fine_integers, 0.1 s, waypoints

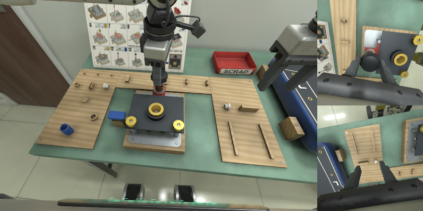R 338 -259 200, 0 0 -100, 0 100 0, 50. L 423 8 146, -1 0 -100, -98 19 1, 49. Base. Head 2 55. Camera 112 2 432, 57 2 -82, 3 -100 0
33795,-25943,20012,-17,31404,8,5033,42265,777,14597,19914,-24221,-57,4937,0,0,0,281,9601

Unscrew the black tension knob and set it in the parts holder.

33876,-25890,20067,-9,31419,0,5033,42365,775,14597,8571,-30140,9,6237,-10,-12,-1,467,9461
